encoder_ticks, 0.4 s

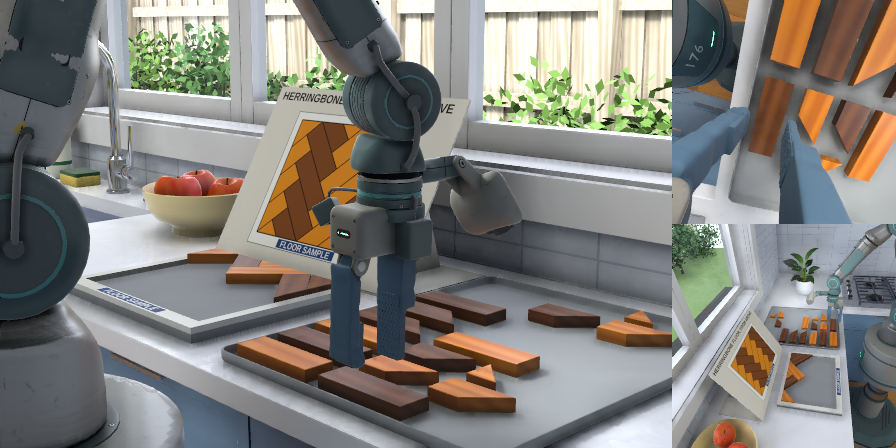R joints 4 12 135 2 34 72, 391 -23 55, -1 2 -100, 97 22 -1, 43. Torso joints 196. Base. Camera -115 -853 379, 47 86 -20, 88 -48 -1
2095,2186,3581,2066,2430,2862,43,196,0,0,2048

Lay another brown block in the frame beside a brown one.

2096,2194,3584,2052,2418,2872,43,196,0,0,2048
